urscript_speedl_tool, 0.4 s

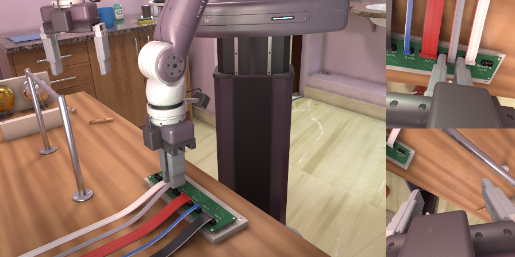R -238 183 722, 0 100 0, -98 0 17, 94. L -60 373 594, 0 100 -1, -57 0 82, 16. Camera 431, -3 42 91, 100 6 0

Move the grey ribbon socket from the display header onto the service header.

speedl(in_tool([0.000, 0.000, 0.000, 0.00, 0.00, 0.00]), a=5) # right
rq_move(0) # right
speedl(in_tool([-0.003, 0.105, -0.023, 0.00, 0.00, 0.00]), a=5) # left
rq_move(255) # left
